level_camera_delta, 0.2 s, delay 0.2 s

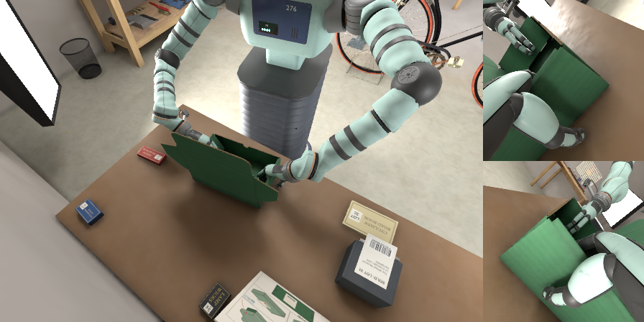R -146 725 518, 20 96 -20, 88 -26 -40, 35, tips 13 18 104, 18 66 105, 3 65 105. L 67 747 414, -9 100 -4, 89 6 -45, 36, tips 13 -15 104, 18 -64 105, 3 -64 105. Base. Camera 761, -4 83 56, 100 5 0

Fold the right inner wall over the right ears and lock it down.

R496506501500500500477t501510498i500491499m500494499 L501509500500500499503t500500501i500495501 B500500500
